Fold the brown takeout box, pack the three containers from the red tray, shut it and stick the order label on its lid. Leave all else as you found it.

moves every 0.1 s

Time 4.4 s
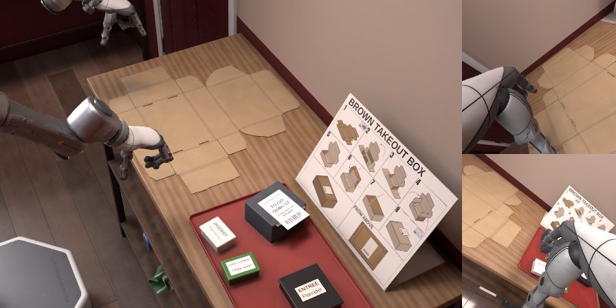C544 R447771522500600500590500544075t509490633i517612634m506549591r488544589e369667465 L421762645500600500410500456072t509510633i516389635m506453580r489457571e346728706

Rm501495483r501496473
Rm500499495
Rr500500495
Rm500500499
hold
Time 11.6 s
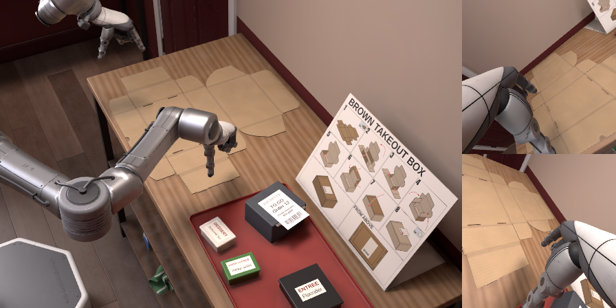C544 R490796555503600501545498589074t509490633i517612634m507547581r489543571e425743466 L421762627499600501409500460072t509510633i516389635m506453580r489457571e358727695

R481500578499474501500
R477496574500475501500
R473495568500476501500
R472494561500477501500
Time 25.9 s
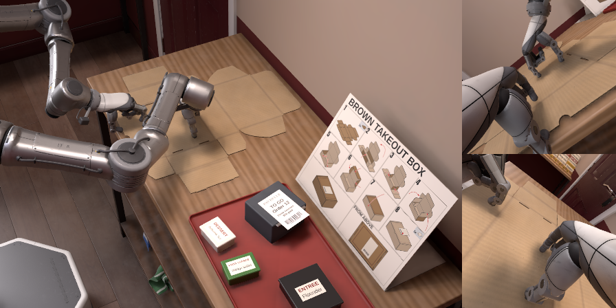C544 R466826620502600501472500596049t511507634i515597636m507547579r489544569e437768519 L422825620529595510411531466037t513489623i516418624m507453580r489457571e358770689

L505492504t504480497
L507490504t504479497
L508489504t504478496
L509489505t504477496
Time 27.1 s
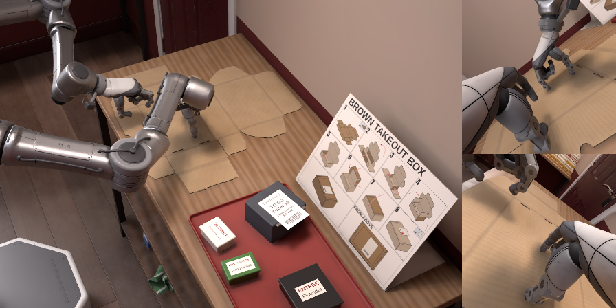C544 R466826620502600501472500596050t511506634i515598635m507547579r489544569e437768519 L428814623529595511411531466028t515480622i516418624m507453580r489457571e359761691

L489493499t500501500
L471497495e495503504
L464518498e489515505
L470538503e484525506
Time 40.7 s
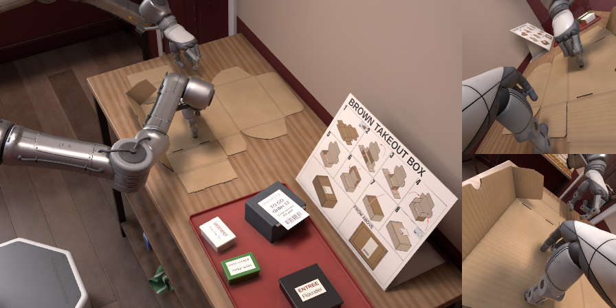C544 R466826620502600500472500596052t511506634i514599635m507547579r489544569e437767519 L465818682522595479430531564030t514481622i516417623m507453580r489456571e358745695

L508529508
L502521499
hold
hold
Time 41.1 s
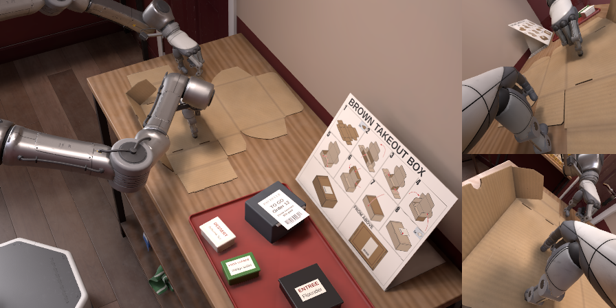C544 R466826620502600500472500596052t511506634i514599635m507547579r489544569e437767519 L466825682523595479430531564030t514481622i516417623m507453580r489456571e361754691

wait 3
L500501498
hold
hold
L500500499
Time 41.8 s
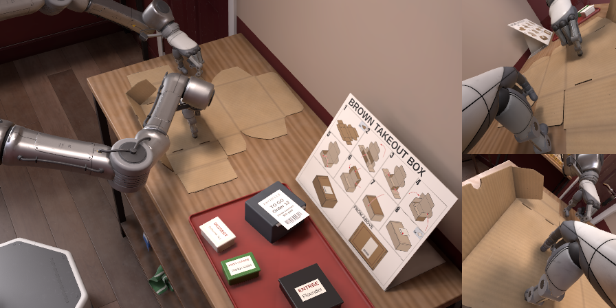C544 R466826620502600500472500596051t511506634i514600635m507547579r489544569e437767519 L466825682523595479430531564030t514481622i516417623m507453580r489456571e361754691

hold
hold
L501505498500501500500
L502509497
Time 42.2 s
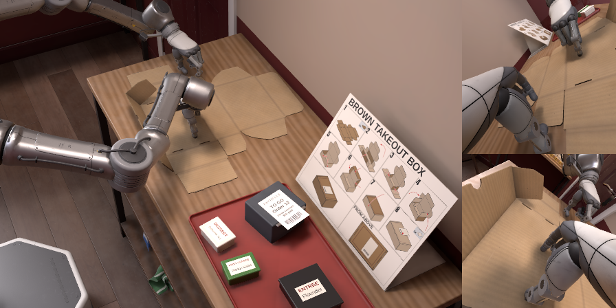C544 R466826620502600500472500596051t511506634i514600635m507547579r489544569e437767519 L466825682523595479430531565030t514481622i516417623m507453580r489456571e361754691

L502509495
L503504494
L504501492
L505501490
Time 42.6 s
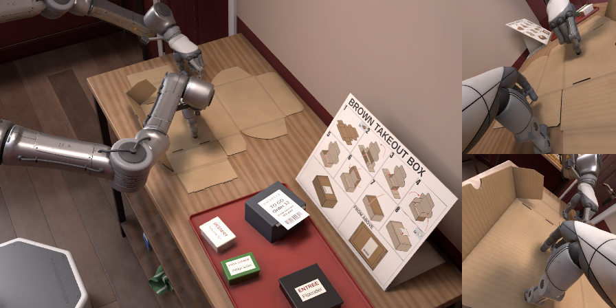C544 R466826620502600500472500596052t511506634i514599635m507547579r489544569e437767519 L467827680523595479430531565032t514483622i516417623m507453580r489456571e362756689

L504502491
L502502493t501495500
L501501495t501492500
L501500495t501491500
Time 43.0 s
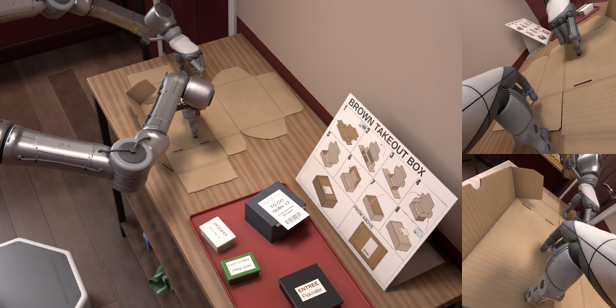C544 R466826621502600501472500596052t511505634i514599635m507547579r489544569e437768519 L467827679523595480430530565036t513487622i516417623m507453580r489456571e363756689

L501497495t502489500
L501494495t502488500
L502490494t502487499
L502487493t502486498
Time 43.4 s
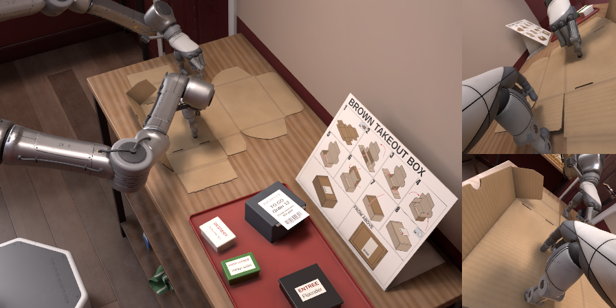C544 R466826621502600501472500596052t511505634i514599635m507547579r489544569e437768518 L467825679523595480431530565035t513487623i516417623m507453580r489456571e362753690

L503484490t503485498
L505482487t503484498
L506483485t503484497
L507485483t503483497
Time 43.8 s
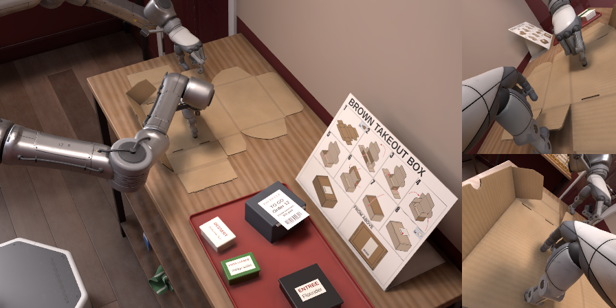C544 R466826621502600501472500596052t511505634i514599635m507547579r489544569e437768518 L468817677523595480430530565034t514486622i516417623m507453580r489456571e362747691

L507488481t503483497
R497523495 L507492483t503484499
L500497500
L493504518t501495502
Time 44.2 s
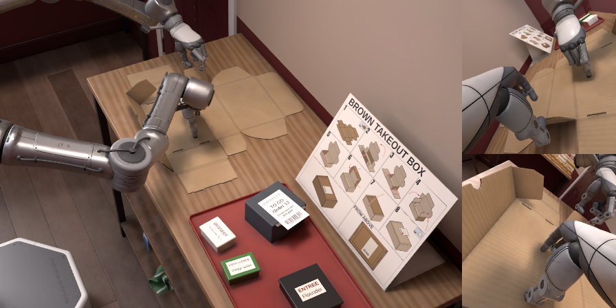C544 R466826620502600501472500596052t511505634i514599635m507547579r489544569e437768519 L469812673522595480430530565018t517470619i516417623m507453580r489456571e363743691

R497523494 L490521527t500501502
L491535523t498510502
L495538510499500499500t498512501
L500528500498500498500
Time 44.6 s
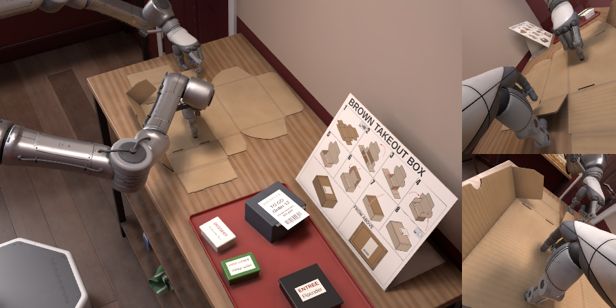C544 R466826620502600500472500596052t511506634i514600635m507547579r489544569e437768519 L466821682523595479431531565022t516474622i516417623m507453580r489456571e361753691

L505514489498500498500t499505500
L508503483498500497500
L509489479
L509480478
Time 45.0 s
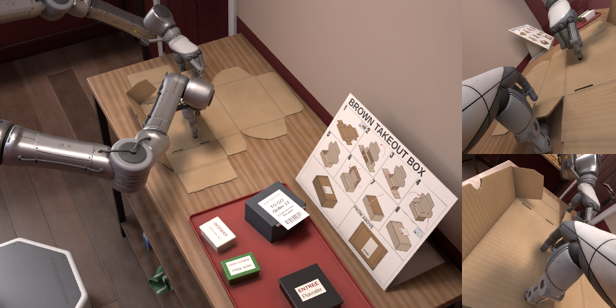C544 R466826620502600501472500596052t511506634i514599635m507547579r489544569e437767519 L468826677526593476432536564030t514481622i516417623m507453580r489456571e362757690

L511473477
L512474474e508475495
L514480470502500503500e513478488
L515489466504500505500t500499500e519483481
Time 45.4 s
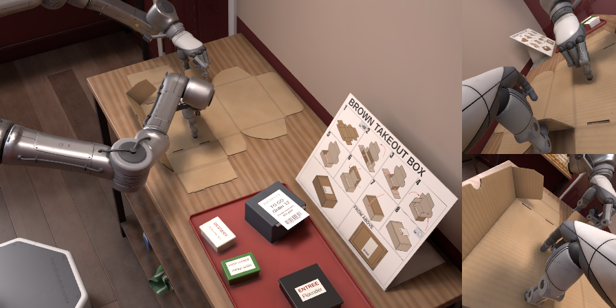C544 R466826620502600501472500596052t511506634i514599635m507547579r489544569e437767519 L472815668526594476432535564031t514482622i516417623m507453580r489456571e364746689

L516501464505500506500
L516509465505500506500t500498500
L515519468506500506500
L513524473506500505500t500498500
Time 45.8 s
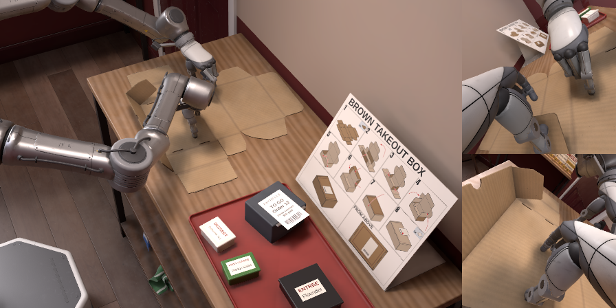C544 R466826620502600501472500596052t511506634i514599635m507547579r489544569e437767519 L478818653517597484429523566030t514482622i516417623m507453580r489456571e373745678

L509524481504499504500t500498500
L505520489502499503500
L502512496501500501500
L500502499t500501502i500498502
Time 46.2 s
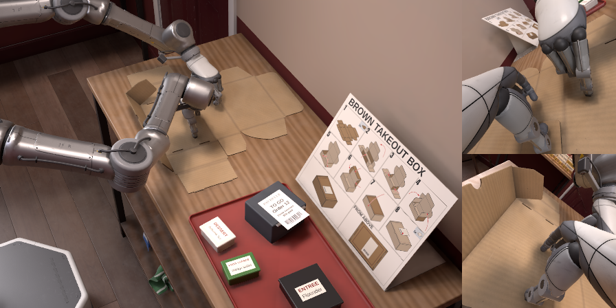C544 R466826620502600500472500596052t511506634i514600635m507547579r489544569e437767519 L480825647513598488428518567029t515480622i516417623m507453580r489456571e377751670

L497483503t499506507i500495506
L493465506t497512510i500492509
L486454509t497512509i500493509
L479455507t498511505i500491506
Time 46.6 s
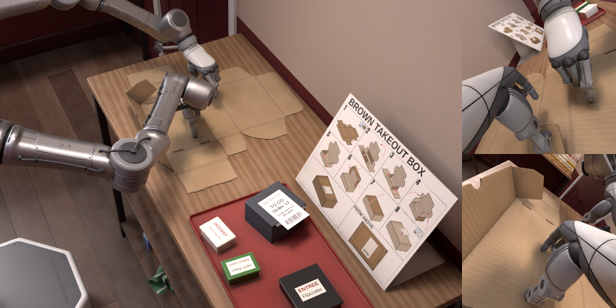C544 R466826620502600500472500596052t511506634i514600635m507547579r489544569e437767519 L479816649513598488428518567041t512489631i516410631m507453580r489456571e374738676

L473459505t498509502i500490503
L470466503500500501500t499507500i500490500
L479479502i500494500
hold
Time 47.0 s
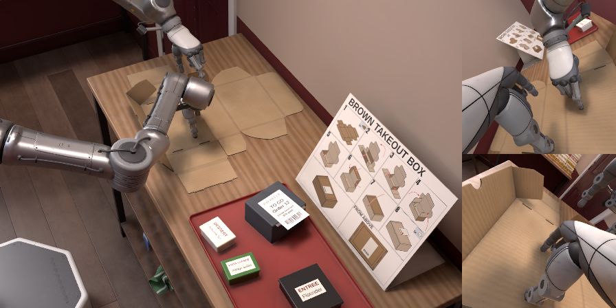C544 R466826620502600500472500596052t511506634i514600635m507547579r489544569e437767519 L467799651514598489428518567059t510501634i516397635m507453580r489456571e365721687

hold
hold
hold
hold
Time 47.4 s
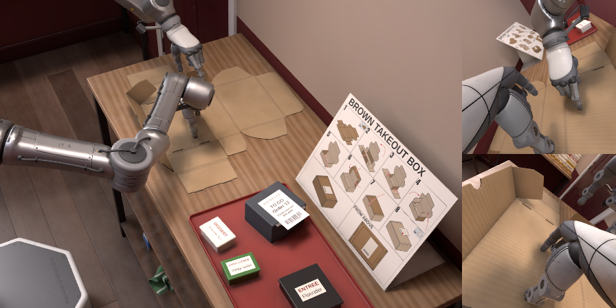C544 R466826620502600500472500596052t511506634i514599635m507547579r489544569e437767519 L467799651513598488428517567060t510501634i516396636m507453580r489456571e365721686

L501501501
L501501501
hold
hold
R497509495t499493500i503504500
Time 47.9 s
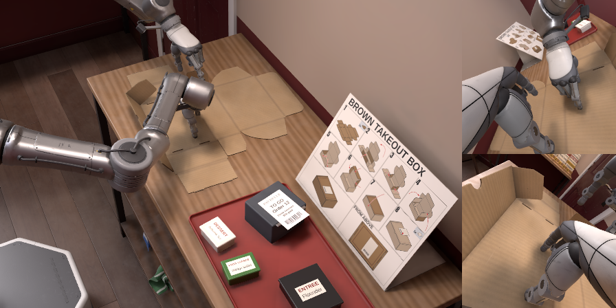C544 R466826620502600501472500596052t511506634i514599635m507547579r489544569e437767519 L467799651513598488428517567060t510501634i516396636m507453580r489456571e365721687

R497495494t498490500i502507500m500500501r500499501
R500482493t498489500i503508500r500499502
R505471491502500500500t500501500i501498501m500500501 L495497497501501500500
R522475480506505501500t502509500i501490501m500500501 L482496485504508503500
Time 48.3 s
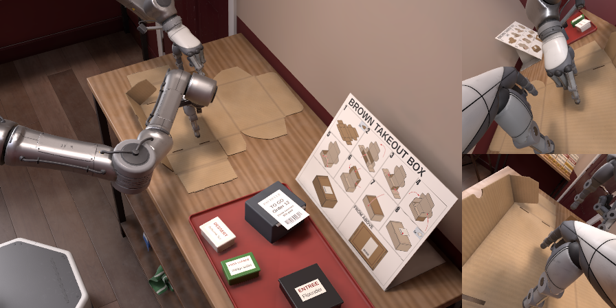C544 R467821618501600501472500596066t509495634i516607635m507547580r489543571e438765515 L467800651512599488428517568060t510501634i516396636m507453580r489456571e365720687

R541485470510510502500i500487500e499499479 L471498473508515507500e510478482
R554493464513513502500t501507499i500490497e497504479 L472508469510517508500e514482476
R557495463514513502500t502507496i500492494e496507483 L478519472508515507500
R555496465514513502500t502509493i500492491e496509490 L486535478505509505500
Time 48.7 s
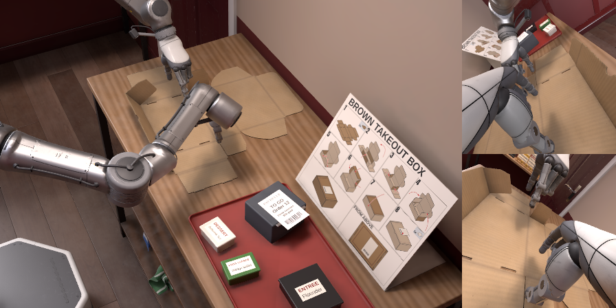C544 R490816603499598520490480598043t512510632i516590631m507547580r489543571e437765506 L456804639501600499444501583060t510501634i516396636m507453580r489456571e368713680

R551499468513512502500t503510490i500496495e497509498 L493545485
R534509479509509501500t501504495i500496495 L498545490
R516520491505505500500t501503496i500496496 L500538493
R504528501t500503500i500497500 L500527496
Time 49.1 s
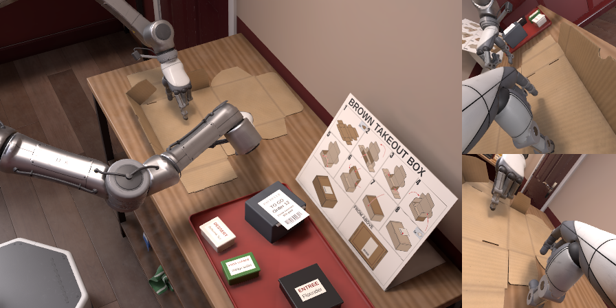C544 R502819596500595531501469595033t514516625i516584625m507547580r489543571e435769505 L456820636500600500445500584060t510501634i516396636m507453580r489456571e373724678

R498531504500501499500t500512499i501489498m500500498r500501498 L499520497
R495521507t500500499i500500499m501500500r500501500 L497510503
R494508508t499501501i500498499m501500500 L495503508
R492502512t499495499i499505500m500500501r500500501 L494499511
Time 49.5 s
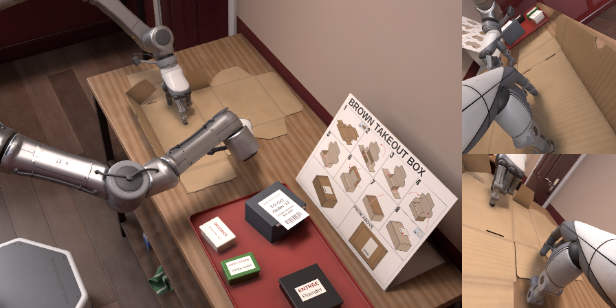C544 R502827599501595531501469595027t515521624i517580624m507547580r489544571e434774508 L455826637500600500445500584060t510501634i516396636m507453580r489456571e373728678

R491503516t500496499 L494500512
R490503519t500497498 L494500512
R490503519 L494500512
R491503516 L494500512
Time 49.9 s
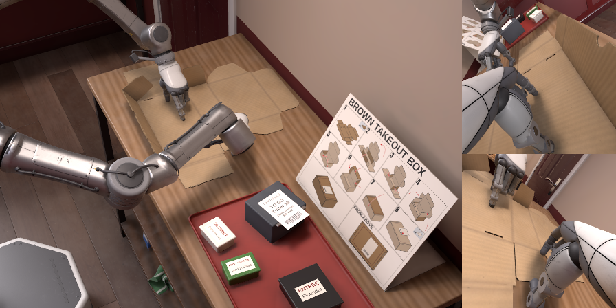C544 R499827605501595530501470595032t514516621i516582624m507547580r489544571e434774511 L453826641500600500445500584060t510501634i516396636m507453580r489456571e371728681

R493502511 L495500511
R495500504t500502501 L496505507
R498498498 L498511502
R499497497t500502501 L498515500
